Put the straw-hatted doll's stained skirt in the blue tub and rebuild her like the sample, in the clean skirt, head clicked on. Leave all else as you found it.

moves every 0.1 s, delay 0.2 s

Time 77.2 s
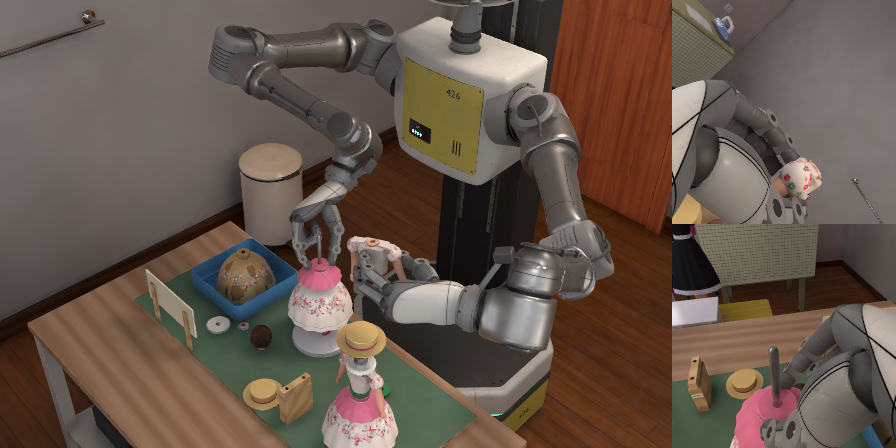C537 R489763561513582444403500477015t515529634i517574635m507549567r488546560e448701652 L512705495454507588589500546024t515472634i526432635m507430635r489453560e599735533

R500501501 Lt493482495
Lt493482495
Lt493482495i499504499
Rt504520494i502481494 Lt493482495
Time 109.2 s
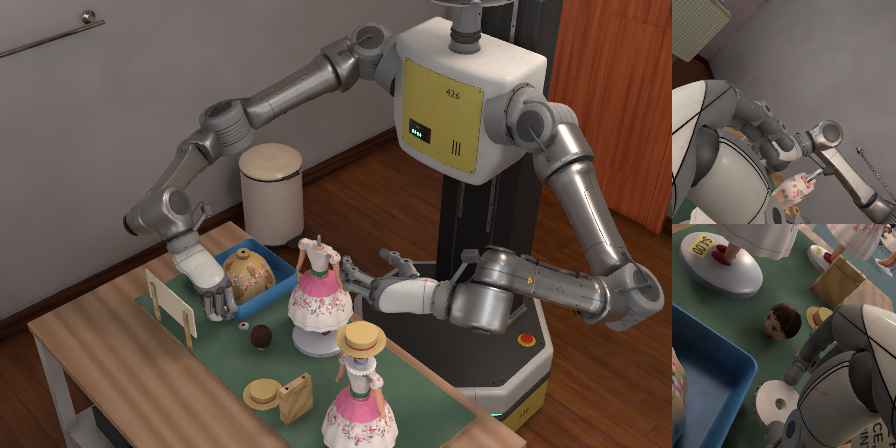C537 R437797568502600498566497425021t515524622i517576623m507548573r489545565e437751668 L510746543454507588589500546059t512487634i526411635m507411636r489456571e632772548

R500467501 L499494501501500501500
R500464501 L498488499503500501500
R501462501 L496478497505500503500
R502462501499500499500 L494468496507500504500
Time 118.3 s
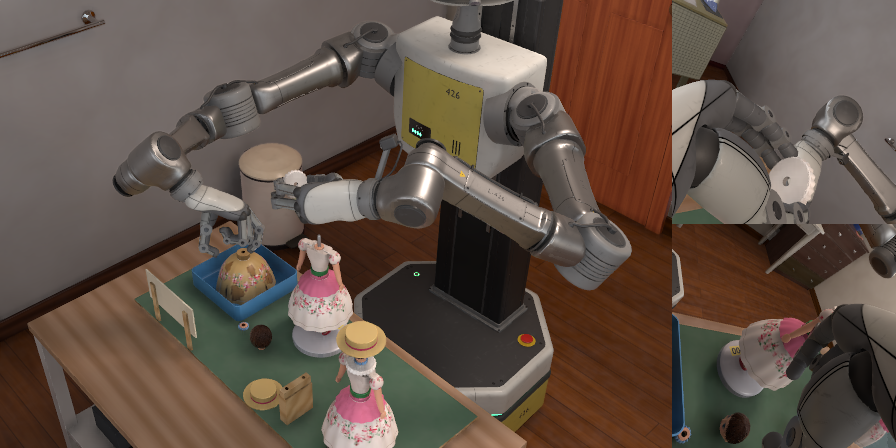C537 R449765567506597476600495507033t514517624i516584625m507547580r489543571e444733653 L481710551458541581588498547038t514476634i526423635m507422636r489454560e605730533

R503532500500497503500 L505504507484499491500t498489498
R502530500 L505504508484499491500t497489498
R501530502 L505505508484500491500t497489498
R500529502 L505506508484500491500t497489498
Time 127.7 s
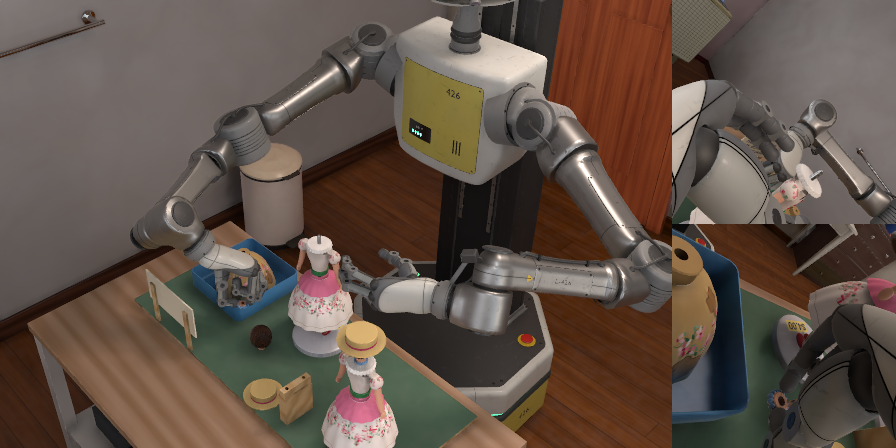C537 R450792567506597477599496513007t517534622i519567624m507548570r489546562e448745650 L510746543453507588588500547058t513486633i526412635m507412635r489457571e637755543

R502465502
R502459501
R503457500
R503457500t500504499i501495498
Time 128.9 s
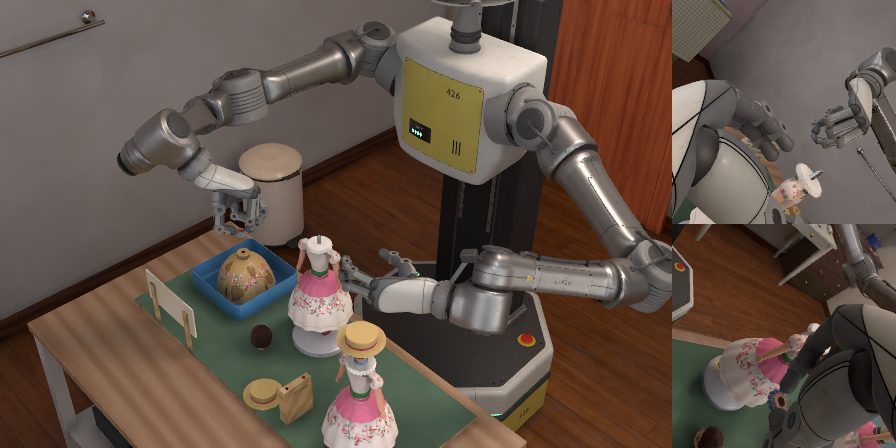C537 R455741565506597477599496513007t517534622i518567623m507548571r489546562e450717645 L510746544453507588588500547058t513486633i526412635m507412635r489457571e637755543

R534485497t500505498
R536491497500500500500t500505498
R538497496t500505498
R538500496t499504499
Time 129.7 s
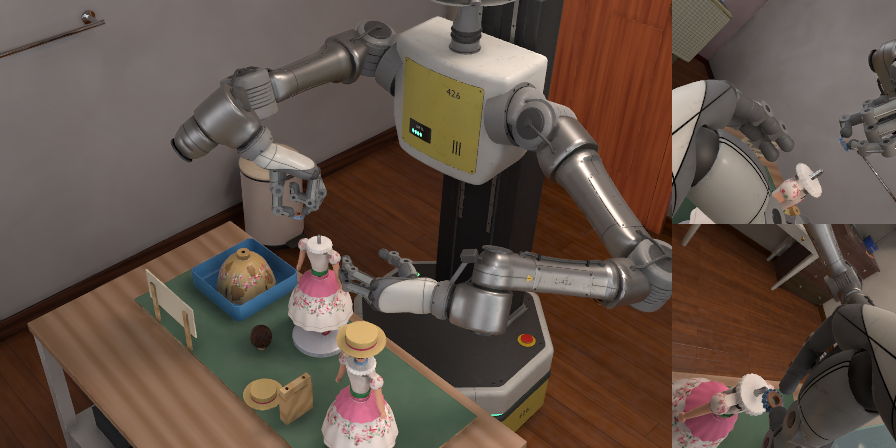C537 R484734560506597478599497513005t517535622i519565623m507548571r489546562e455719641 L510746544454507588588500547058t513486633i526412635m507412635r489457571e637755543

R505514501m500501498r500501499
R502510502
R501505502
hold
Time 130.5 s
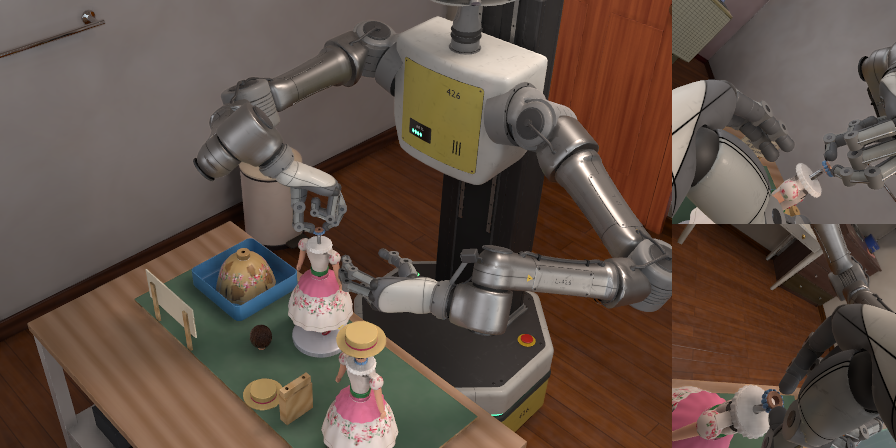C537 R489741559506598479599496513005t517535622i519565623m507549568r489547561e455723640 L510746544453507588588500547058t513486633i526412635m507412635r489457571e637755543

R500499500505500500500
R500499501503500500500
R500501502
R500503502
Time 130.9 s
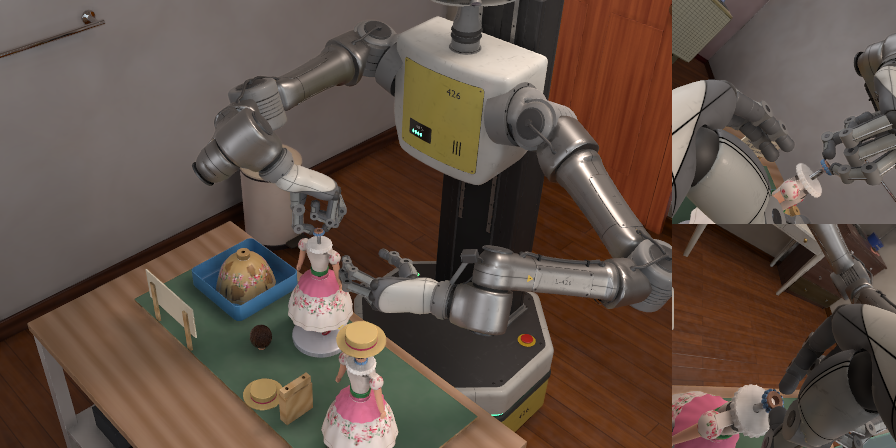C537 R489741559506599487599496513005t517535622i519565623m507549568r489547561e459720637 L510746544453507588588500547058t513486633i526412635m507412635r489457571e637755543

R500503502
R500503502
R500504502
R501504501
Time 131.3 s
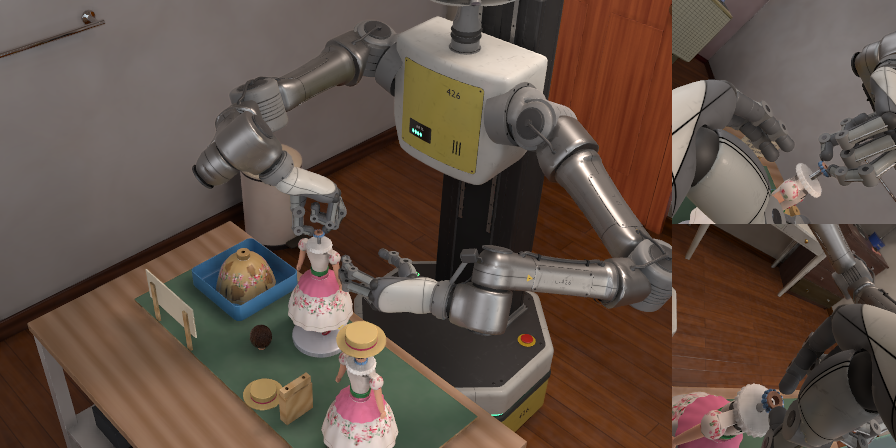C537 R489743559506599487599496512005t517535622i519565623m507549568r489547561e459722637 L510746544453507588588500547058t513486633i526412635m507412635r489457571e637755543

R500505501t501506498
R500505502
R500505503
R500504503
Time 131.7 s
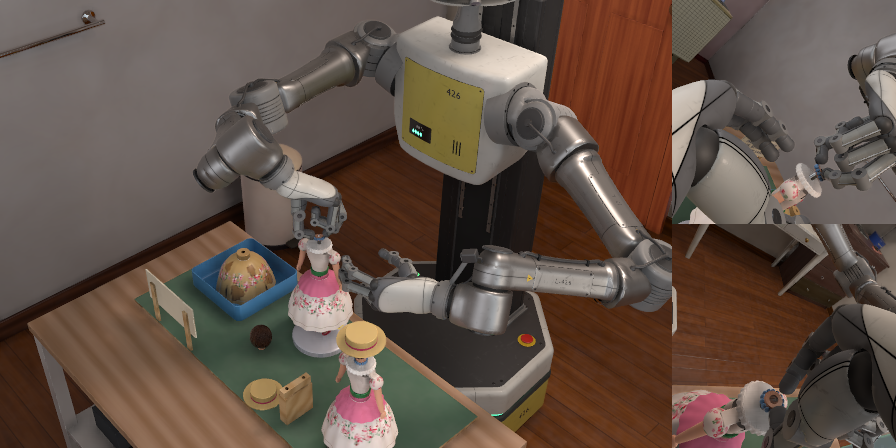C537 R489745559506599487599496512005t517536622i519565623m507549568r489547561e458723637 L510746544453507588588500547058t513486633i526412635m507412635r489457571e637755543

R500503502
hold
hold
hold
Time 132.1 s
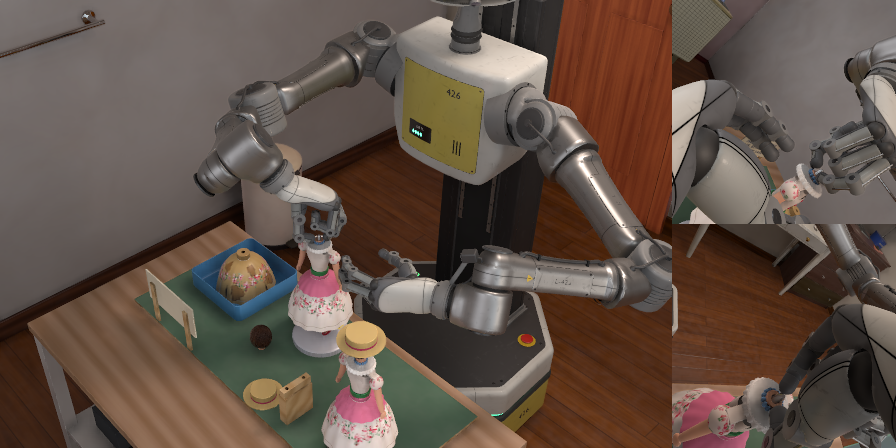C537 R489747559506599487599496512005t517536622i519566623m507549568r489547561e458724638 L510746544453507588588500547058t513486633i526412635m507412635r489457571e637755543

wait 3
R499500502
hold
hold
R500499502t500504499i500496499
Rt500501500i500499500
Rt500499500i500501500
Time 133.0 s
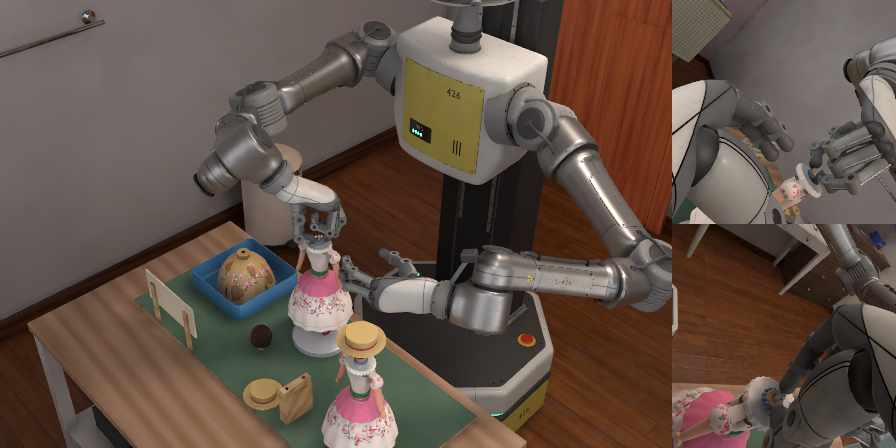C537 R489747559506599487599496512005t517536622i518566623m507549568r489547561e458724638 L510746544453507588588500547058t513486633i526412635m507412635r489457571e637755543

hold
R500499502t500498500i500501500
R500498502i500502500
R500495502t499496500i499504500m500499503r500499503
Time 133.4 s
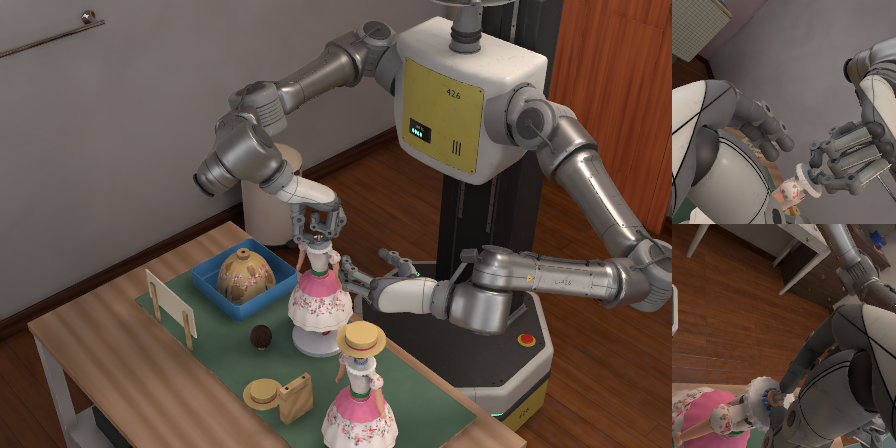C537 R489747559506599487599496512006t517535622i518567623m507549568r489547561e458724638 L510746544453507588588500547058t513486633i526412635m507412635r489457571e637755543

R501491502t499493500i499507500m500499506r500498505
R501486502t499490500i499509500m500500506r500499506
R500483502t498489500i499511500m500500507r500499506
R496480501497498501500m500499506r500499505
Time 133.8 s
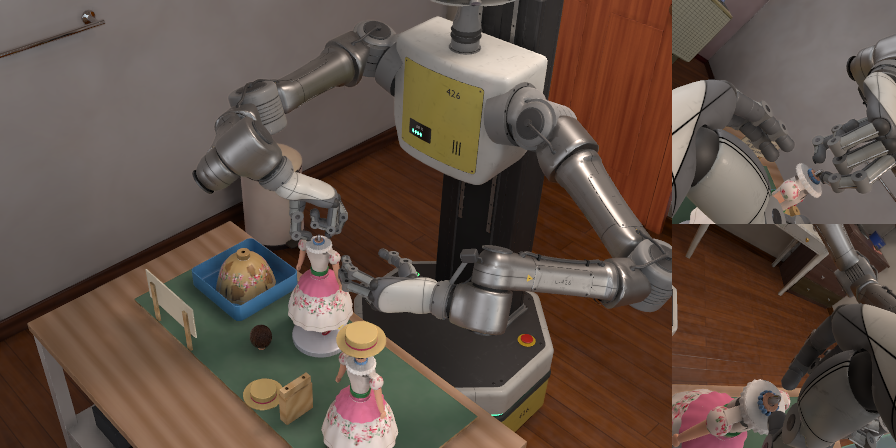C537 R489744559506599487599496512016t516529622i517574623m507548573r489545565e459722637 L510746544453507588588500547058t513486633i526412635m507412635r489457571e637755543

R490479501494495503500t499495500i499504500r500498504
R483486501491492505500m499499503r500499502
R479495500488491506500
R477500500486490506500m500500501
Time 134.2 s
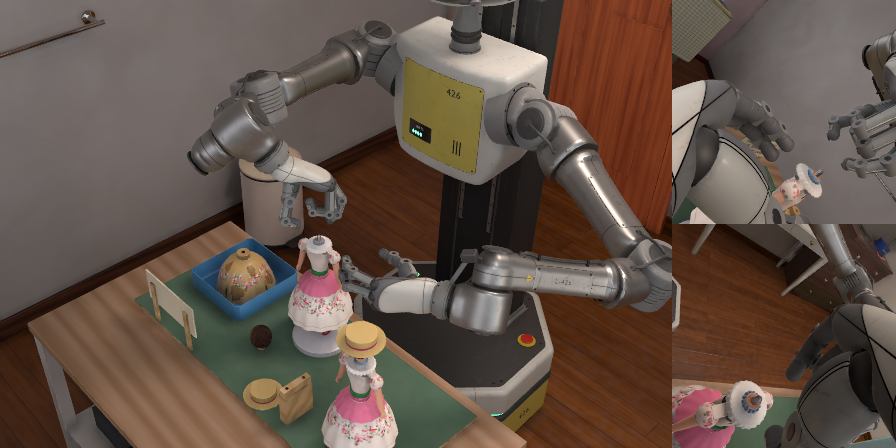C537 R483736558502597477598503521027t515520622i516581623m507547580r489543571e459716638 L510746544453507588588500547058t513486633i526412635m507412635r489457571e637755543

R477501500486489506500
R478500499487489507500
R480501499487489507500
R482501499487489507500
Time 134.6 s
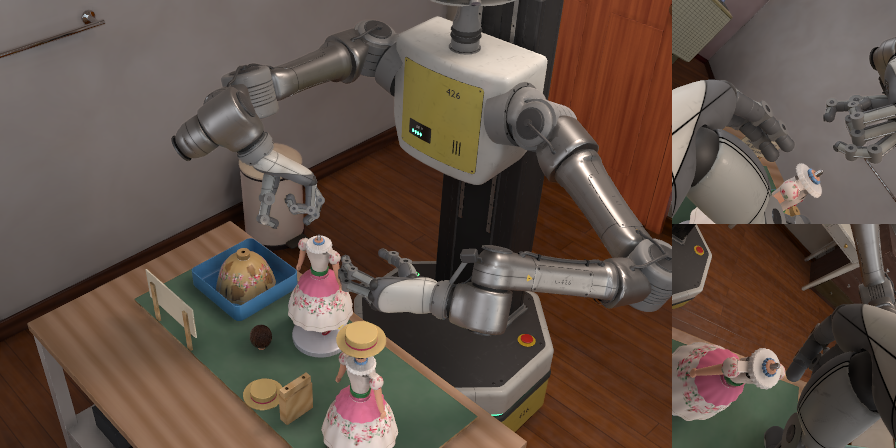C537 R473736556498590457592518535028t515520622i516581623m507547580r489543571e454715642 L510746544453507588588500547058t513486633i526412635m507412635r489457571e637755543

R484502498488489507500
R486501497488489508500
R487502497488488508500
R487502497489488508500
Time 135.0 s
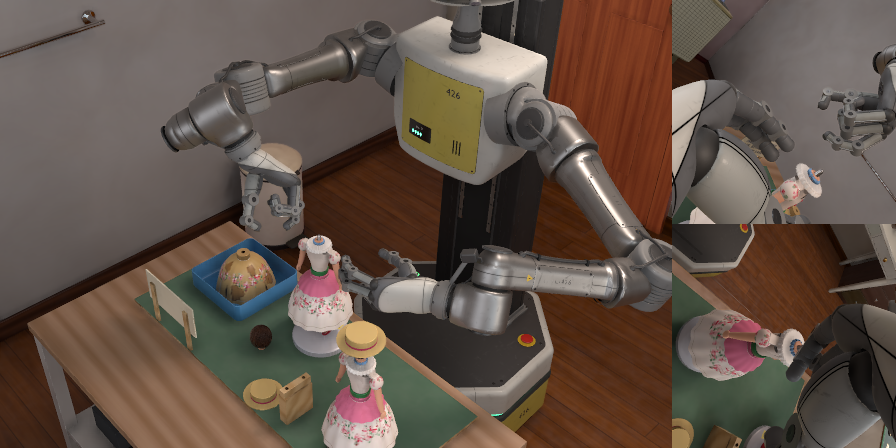C537 R467737554497582443583533544028t515520622i516581623m507547580r489543571e450716646 L510746544453507588588500547058t513486633i526412635m507412635r489457571e637755543

R487502498489489508500
R488501498489488509500
R488501498490488509500
R489501498490488509500
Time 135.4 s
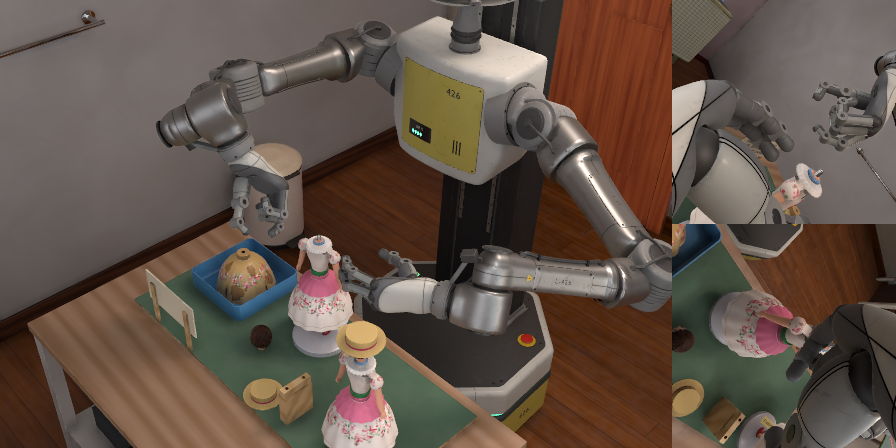C537 R460738551500569428567554551028t515520622i516581623m507547580r489543571e446717650 L510746544453507588588500547058t513486633i526412635m507412635r489457571e637755543

R490502498490488509500
R490501499490488509500
R490501499491487510500
R491501499491487510500e497507502
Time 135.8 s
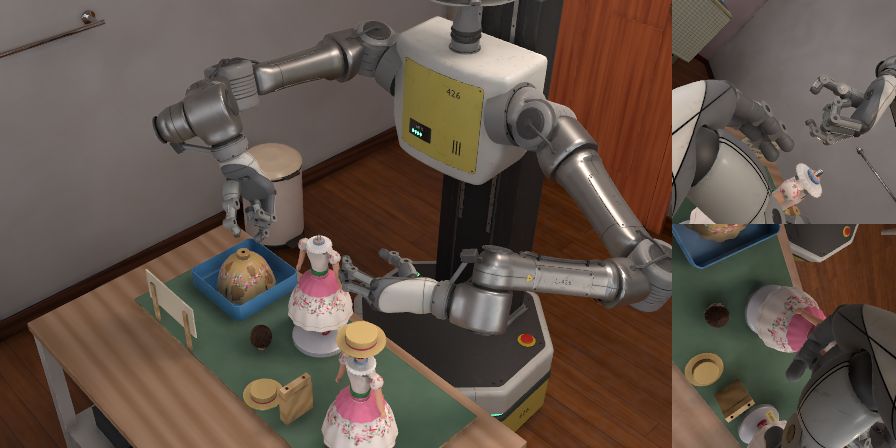C537 R457738550504560420551568553028t515520622i516581623m507547580r489543571e443718653 L510746544453507588588500547058t513486633i526412635m507412635r489457571e637755543

R492502499492488510500
R492502500492488510500
R492501500492487510500
R493502500492487510500
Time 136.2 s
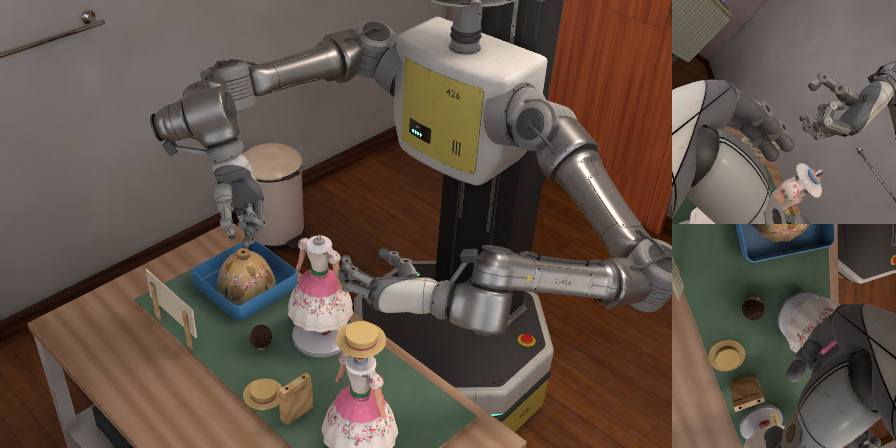C537 R453739548513549414526582551028t515520622i516581623m507547580r489543571e441720656 L510746544453507588588500547058t513486633i526412635m507412635r489457571e637755543

R494502500492488510500
R494502500493488510500
R494501500494489509500
R496501501495492507500
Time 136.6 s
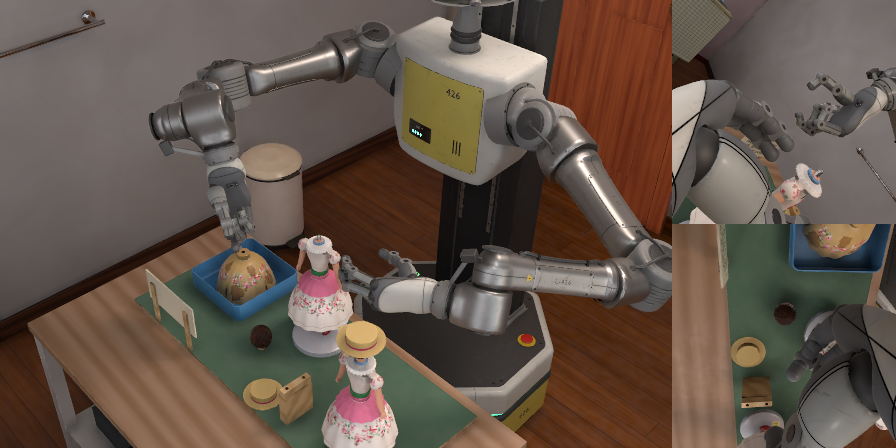C537 R450740547523543412504589544028t515520622i516581623m507547580r489543571e439722659 L510746544453507588588500547058t513486633i526412635m507412635r489457571e637755543

R498500501496495505500
R499499502
hold
hold
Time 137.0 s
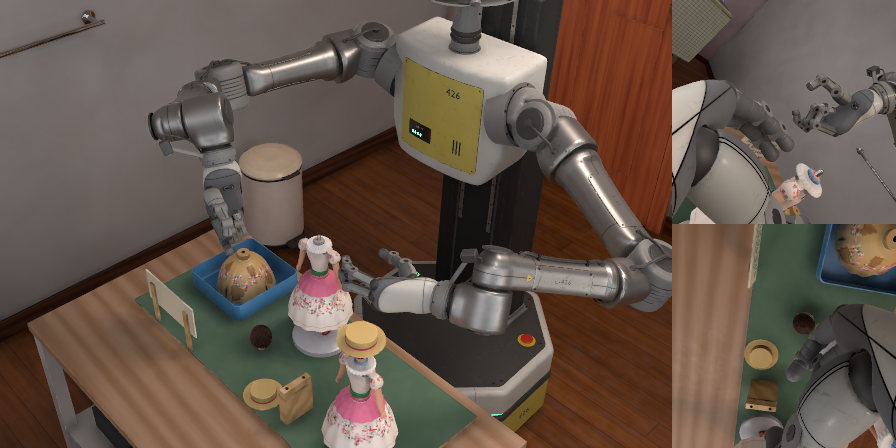C537 R449740547526540412495591540028t515520622i516581623m507547580r489543571e438723661 L510746544453507588588500547058t513486633i526412635m507412635r489457571e637755543

hold
Rt500500501i500501502
Rt499495506i499508507
Rt496484511i499519511
Rt495475510i500526509
Rt496477505i501521503
hold
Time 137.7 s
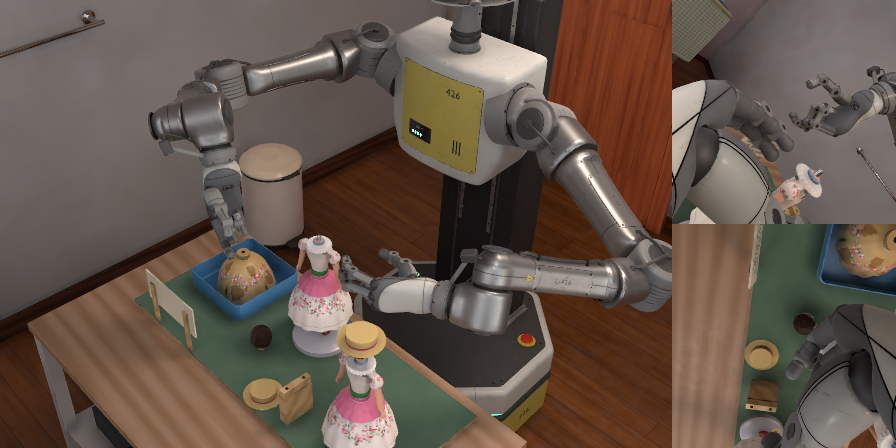C537 R449740547526540412496591541046t512510631i515596634m507547580r489543571e438723661 L510746544453507588588500547058t513486633i526412635m507412635r489457571e637755543

Rt499494498
hold
hold
R500500501499498502500t501505501i500497501
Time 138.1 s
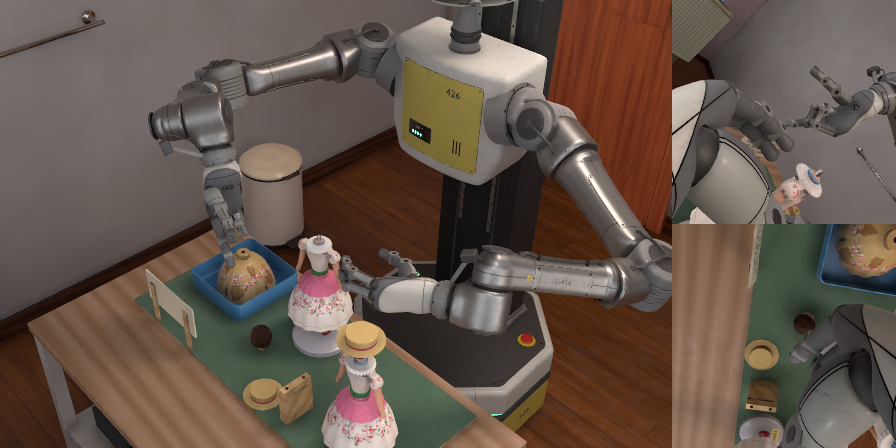C537 R449740547526540412496591541072t509491633i516612634m507547580r489543571e438723661 L510746544453507588588500547058t513486633i526412635m507412635r489457571e637755543

R499501501498495504500t501509501i500493501
R498502502497492507500t502511501i500490501
R498503502496489509500t502511500i500490500
R498504502495487511500t502510500i500490500
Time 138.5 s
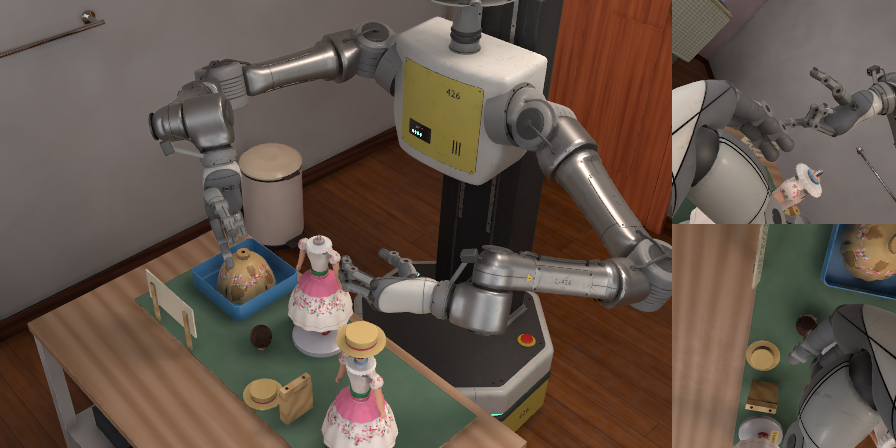C537 R449741547529540413487592538060t510499634i516604636m507547580r489543571e437723662 L510746544453507588588500547058t513486633i526412635m507412635r489457571e637755543

R498504502494487512500t502510500i500490500
R498504503494487512500t501506500i500490500
R498504503494486512500t501505500i500496500
R498505503495486512500t500499500i500501500
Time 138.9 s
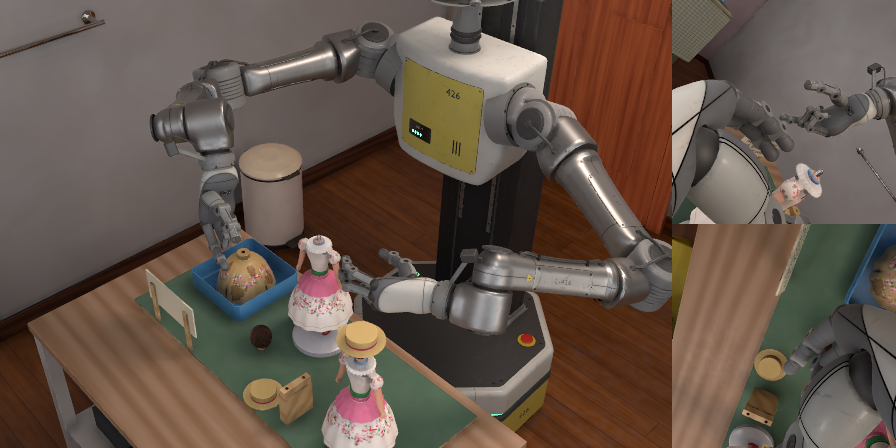C537 R449743548538539416468591527044t512510634i516593636m507547580r489543571e435725665 L510746544453507588588500547058t513486633i526412635m507412635r489457571e637755543

R499505503495487512500t500505500i500496500m500500499r500500499
R500506503495487513500t500500501i500499500m499500500r500500501
R500506503495487513500t500501500r500500501
R500506504496487513500t500505500i500495500m500500498r500500499
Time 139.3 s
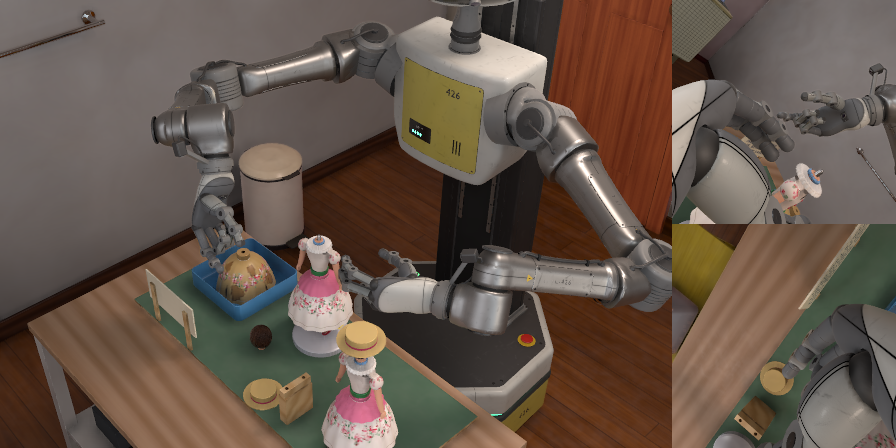C537 R448746549549542423444583509037t513514634i516588636m507547580r489543571e434727668 L510746544453507588588500547058t513486633i526412635m507412635r489457571e637755543

R500507505496487513500t500501500i500499500m501500500r500500499
R501507505496487512500t500501500i500496500
R501508504496487513500t500498500i500502500m500500501r500500501
R501508504496487513500
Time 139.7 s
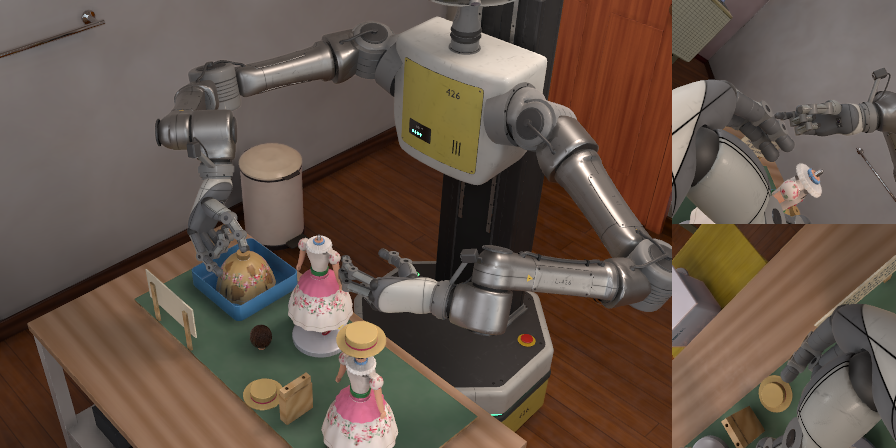C537 R449750550555547431429570492035t513515634i516586636m507547580r489543570e432729671 L510746544453507588588500547058t513486633i526412635m507412635r489457571e637755543

R502508505496487513500 L500500502
R502509506497487513500t500499500 L498503503
R502509506497487513500 L495508505
R502509505497487513500 L491516508
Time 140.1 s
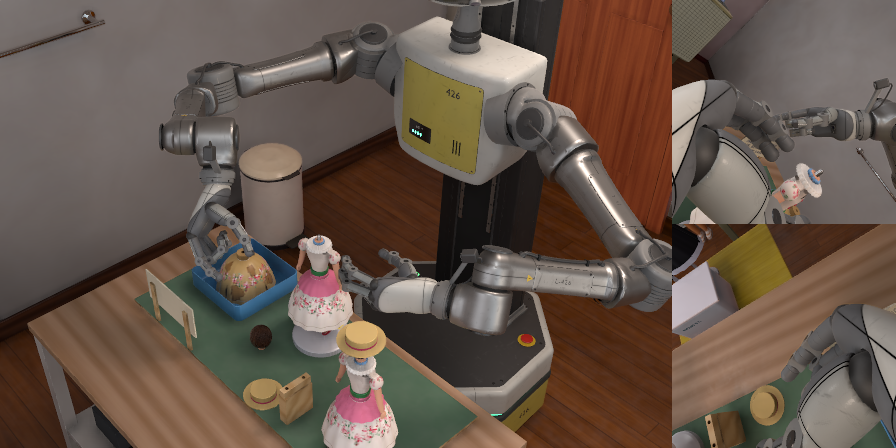C537 R450754552557554438421556475037t513514634i516587636m507547580r489543571e431731674 L510746544453507588588500547058t513486633i526412635m507412635r489457571e637755543

R502509506497487513500 L487522511
R502509506497487513500 L485521513
R502509506497487514500 L483517514
R503510506497488514500 L483510515e485505497
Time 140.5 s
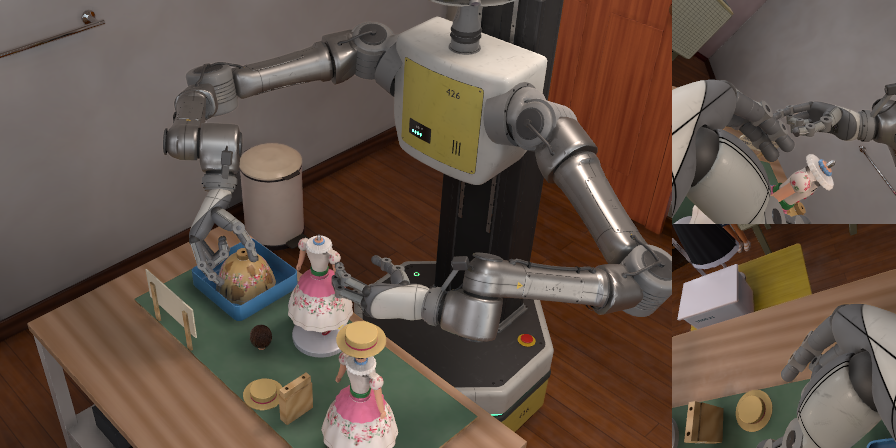C537 R451759554557564447418538457037t513514634i516587636m507547580r489543571e430733677 L505754547454507588589500546058t513486633i526412635m507412635r489457571e633761544

R503511507497488514500 L483504514500500500500e486501496
R503511507498487514500 L483500514e485499495
R503511507498487514500 L483499514
R503514506497488514500 L485499512
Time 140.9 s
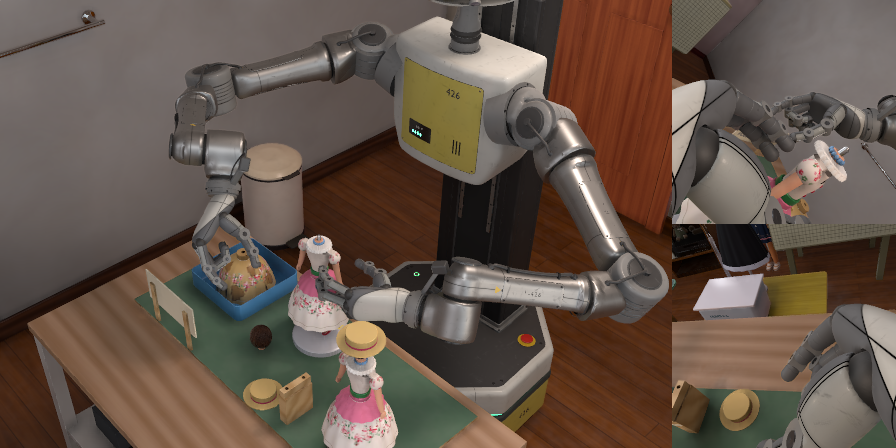C537 R451764557551574455422518440037t513514634i516587636m507547580r489543571e429734680 L498758553454507589589500546058t513486633i526412635m507412635r489457571e628762542

R504519506498489513500 L487499511
R504533503499492508500 L489498509
R505546499 L492499507
R505551496
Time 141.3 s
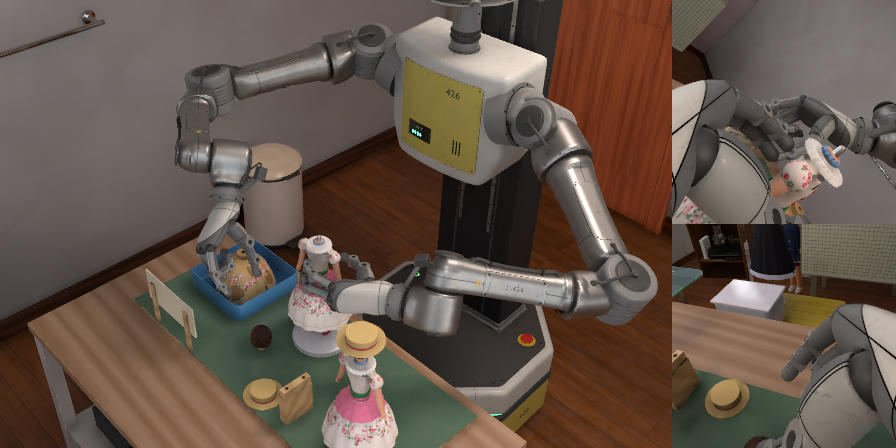C537 R453775559542582462432501426037t513514634i516587636m507547580r489543571e429738682 L491758558454507588589500546058t513486633i526412635m507412635r489457571e623761541

R507547495499500500500 L499499502
R509538494
R511527493
R509518493
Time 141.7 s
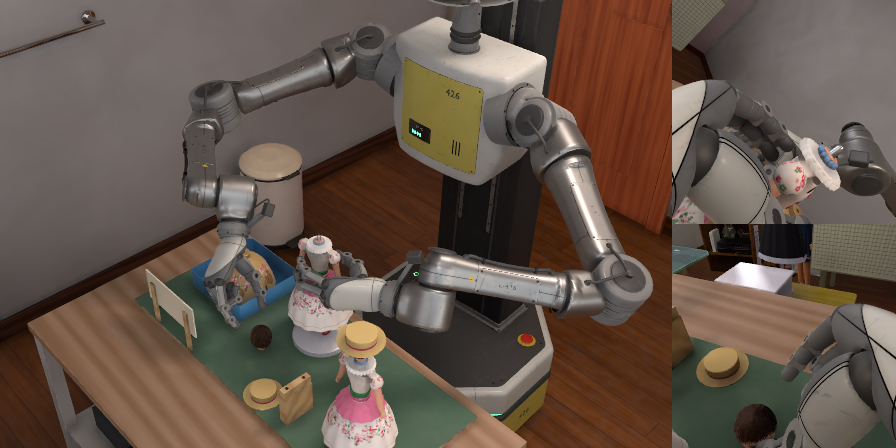C537 R455794557543582462433500426037t513514634i516587636m507547580r489543571e431750680 L490758559454507588589500546058t513486633i526412635m507412635r489457571e622761541

R507512495
R504505498
hold
hold
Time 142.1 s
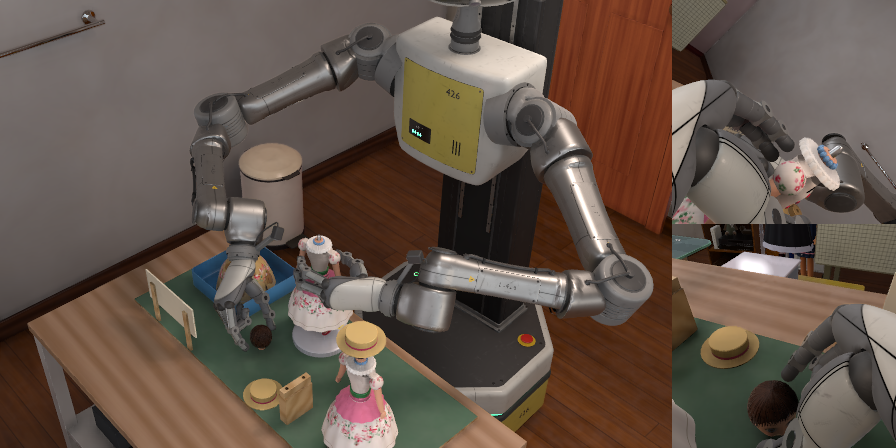C537 R459802553543582462433500426037t513514634i516587636m507547580r489543571e434753677 L490758559454507588589500546058t513486633i526412635m507412635r489457571e623761541

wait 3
R500498501
hold
R500499501
hold
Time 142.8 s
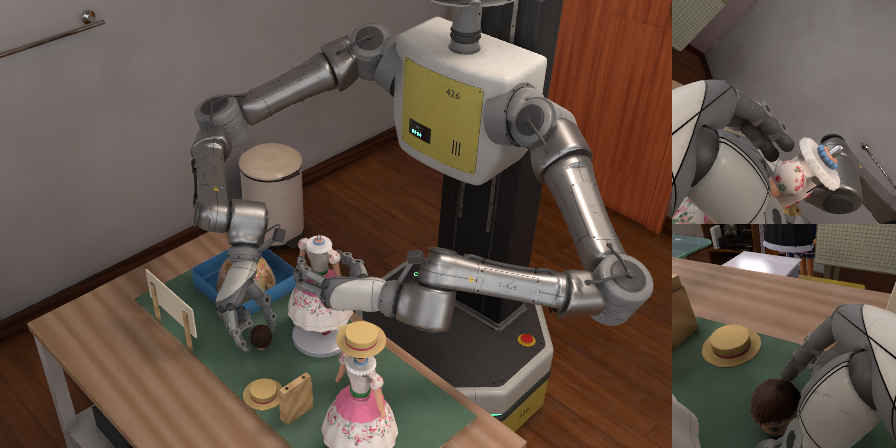C537 R458801553542582461433500426037t513514634i516587636m507547580r489543571e434753677 L490758559454507588589500546058t513486633i526412635m507412635r489457571e623761541

hold
R501500502t500502500i500497500 L500498501t501496500i500504500m500503500
Rt501505500i500493500 Lt501495500i500505500m500505500
R500500502t502509500i500490500 Li500505500
Rt502509500i500489500 Lt501496500i500505500m500505500
Rt502509500i500489500 Lt500497501i500505500m500505500
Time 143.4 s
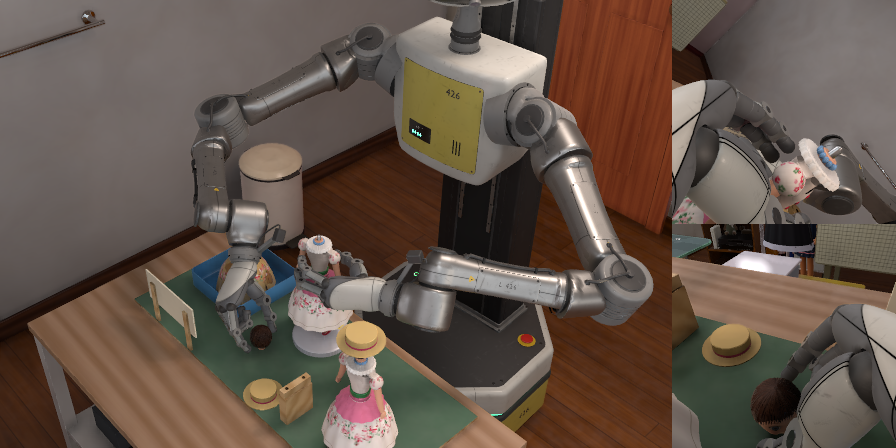C537 R459802554542582461433500426030t513518634i516581636m507547580r489543571e434753677 L490758559454507588589500546049t513482633i526417635m507416635r489457571e622761541

Rt501508500i500489500 Lt500497501i500505500m500505500
Rt500502499i501494498 Lt500497500i500505500m500505500
Rt501511497i502487496m500500497r500500497 Lt501496500i500505500m500505500
Rt501520495i503480493 Lt501495500i500505500m500505500
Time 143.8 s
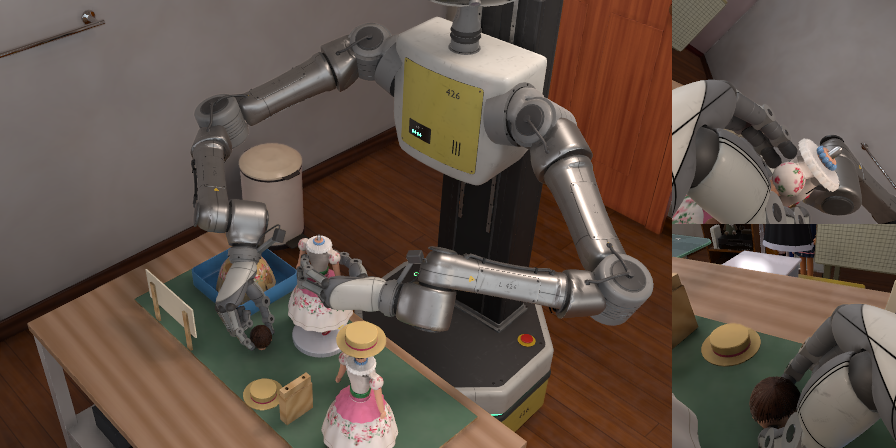C537 R458802554542582461433500426022t514522635i516574637m507547580r489543571e434753677 L490758559454507588589500546040t514478634i526423635m507422635r489457571e622761541

Rt502523494i503480493m500500496r500500497 Li500505500m500505500
Rt502525494i503478493m500500497r500500497 Lt501496500i500505500m500505500
R501498501t502524494m500500497r500500497 Lt501496500i499500500m500505500
R501494501t502524494m500500497r500500497 Lt500500499m500502500
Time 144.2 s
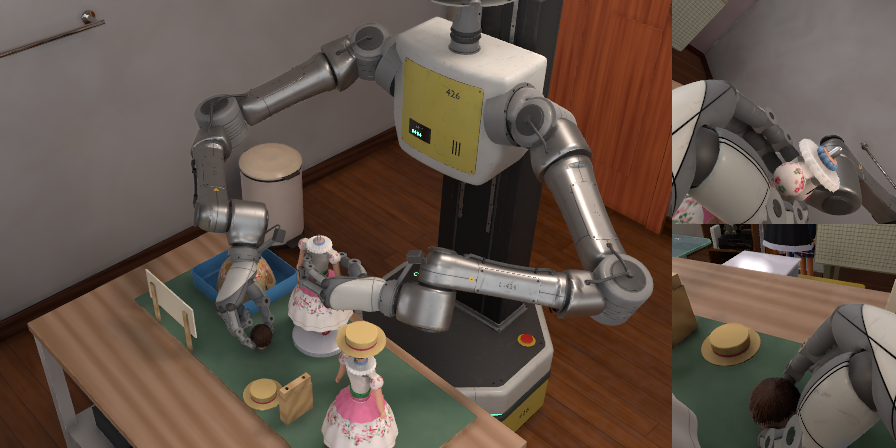C537 R458802554542582461433500426021t514523634i517573635m507547576r489544568e434753677 L490758559454507588589500546030t515474634i526428636m507428635r489457571e622761541

R500488501t502524494m500500497r500501497 Lt501492498i499505499m500503499r500499499
R500479502t502524494m500500497r500501497 Lt501484496i499510498m499506497r500500497
R501471502t502524494m500500497r500501497 Lt501483496m499507497
R501460501t502524494m500500497r500501497 Lt501484496r500500497
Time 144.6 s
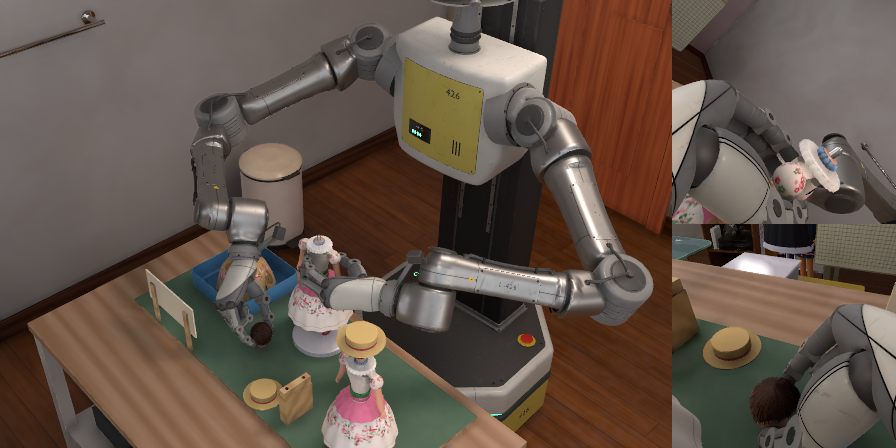C537 R458799554542582461433500426021t514523634i517573635m507547572r489544564e433751677 L490758558454507588589500546028t515473634i525428636m507429635r489456571e622761541

R500451501t502524494m500501497 Lt501484496r500500497
R500447501t502524494r500501499 Lt501484496r500500497
R500447501t502524494m500501499r500501499e498476497 Lt501484496r500500497
R500447501t502524494e499475496 Lt501484496r500499497
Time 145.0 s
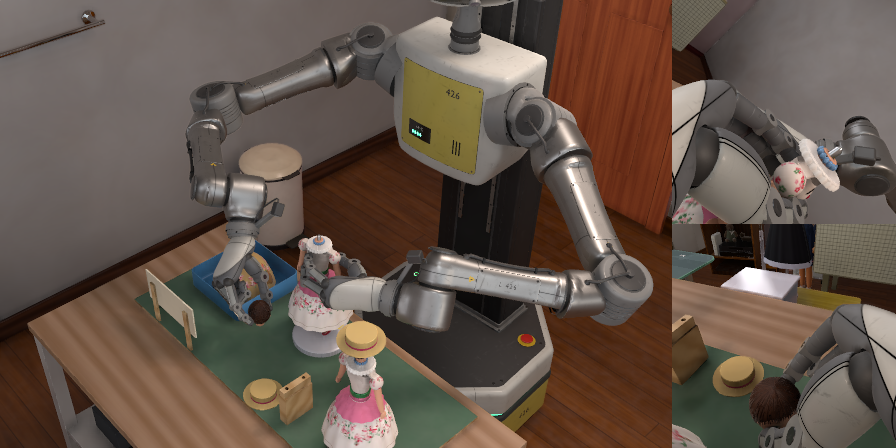C537 R459778554542582461433500426021t514523634i517573635m507548568r489545561e431740676 L490758559454507588589500546026t515472634i526429636m506430635r489457566e622761541

R500447501t502524494e500474495 Lt501484496r500499497
R501446501t502524494e500475495 Lt501484496r500499497
R500446501t502524494 Lt501485496
R500447501t502524494 Lt501485496r500499498
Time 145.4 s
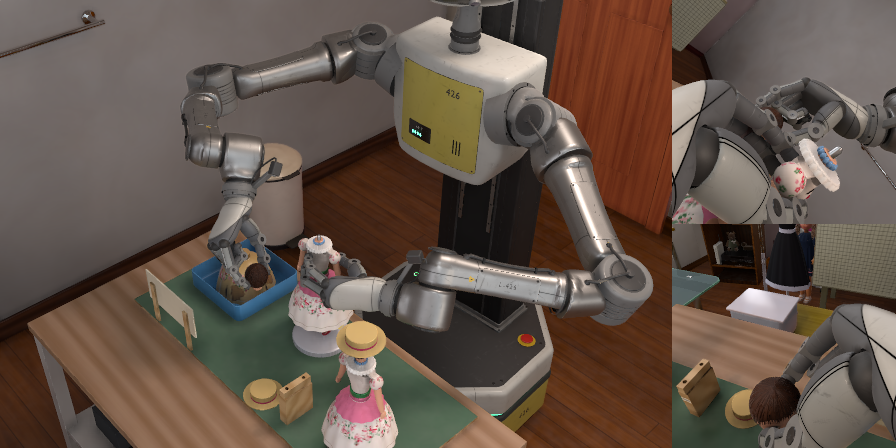C537 R459757553542582461433500426021t514523634i517573635m507548568r489546560e430728675 L490758559454507588589500546026t515472634i526429636m506430635r489456563e622761541

R500447502t502524494 Lt501484496r500498499
R501447502t502524494 Lt500485496
R503447502500502500500t502524494 Lt500485496i499509497r500499499
R512452504500507501500t503524494 Lt500485496
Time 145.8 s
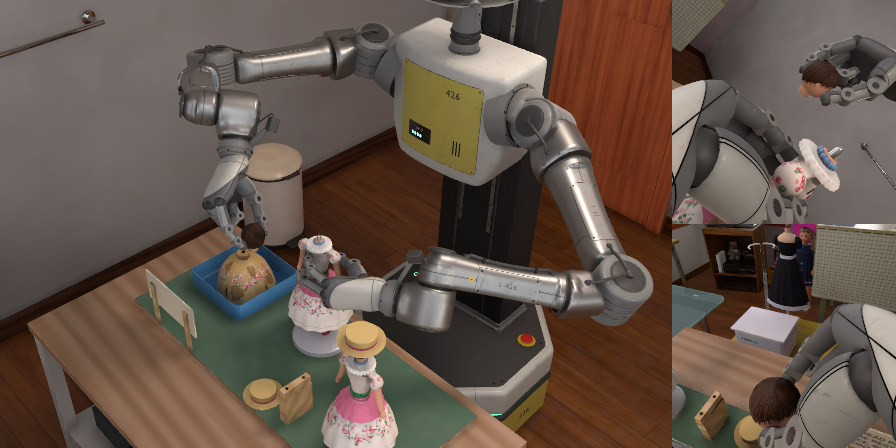C537 R459734554542582461433500426021t514523634i517573635m507548568r489546560e432716673 L490758559454507588589500546026t515472634i526429636m506430635r489454561e622761541

R521458507500511501500t503524494 Lt500485497
R528471509500515500500t503524494 Lt500484496
R531484510500517500500t503524494 Lt500484496
R532493510500518500500t503524494 Lt500484496
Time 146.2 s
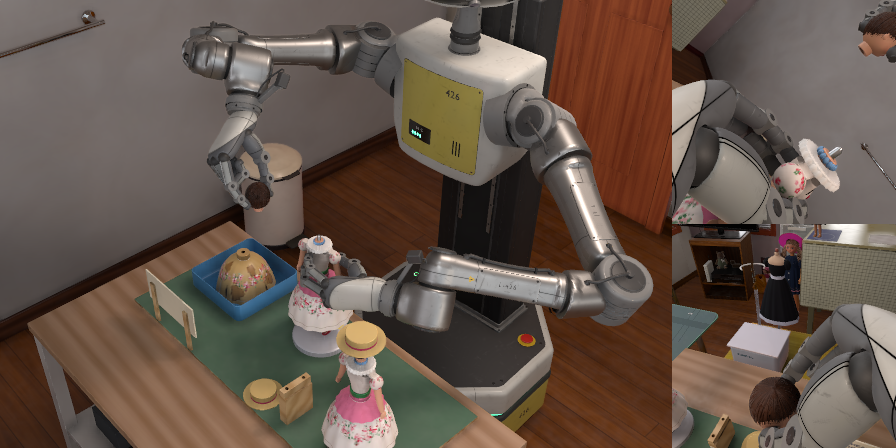C537 R465715555537582457424500435021t514523634i517573635m507548568r489546560e436701671 L490758559454507588589500546026t515472634i526429635m506430635r489453560e622761541

R533497511500518500500t503524494 Lt500484496
R533500511500518500500t503524494 Lt500484496
R532505510500518500500t503524494 Lt500484496
R527519508501515500500t503524494 L500500501t500484496
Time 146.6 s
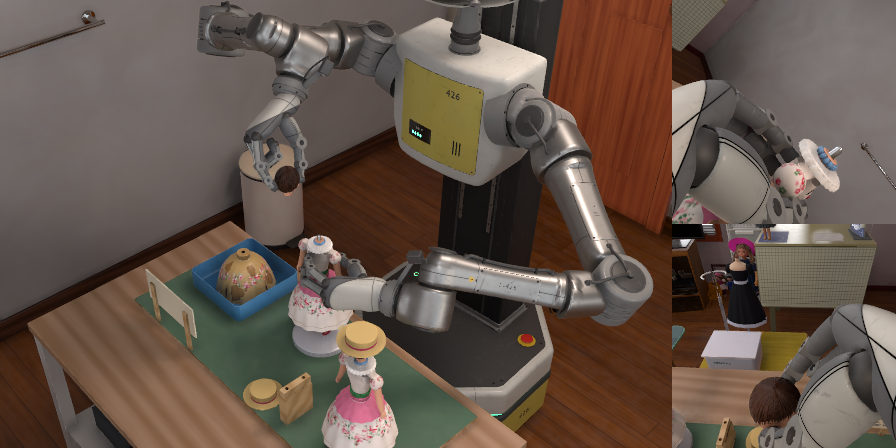C537 R478712559524582448409500458021t514523634i517573635m507548568r489546560e443690665 L490758559454507588589500546026t515472634i526429635m506430635r489453560e622761541

R520534506501511500500t503524494e510509478 Lt500484496
R510540504t503524494 L500501502t500483496m500507498
R503537502 L500502502t500482495i498510497m500508497
R501527502501500500500 Lt500481495i498511497
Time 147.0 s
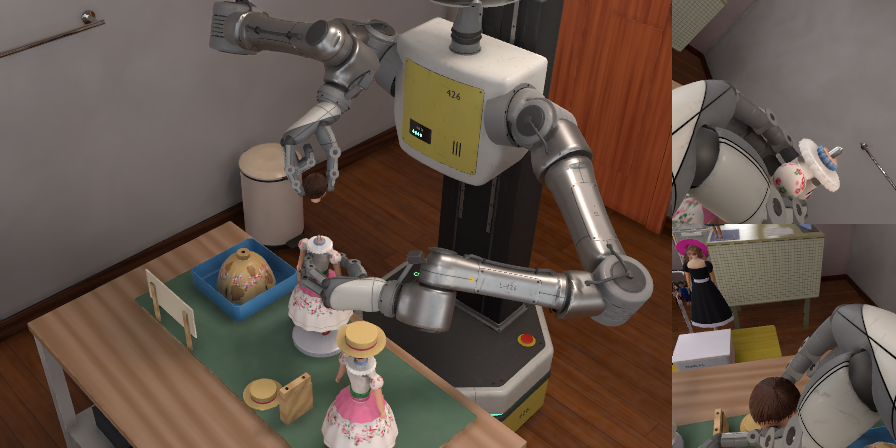C537 R489725561513582444403500477021t514523634i517573635m507548568r489546560e448691657 L490758558454507588589500546026t515472634i526429635m507430635r489453560e622761541

R501516502 L500501501t500479494i498512497m500509497
R500507501 Lt501478494m500510497
Lt500478493m499510496
Lt500478493i498513496
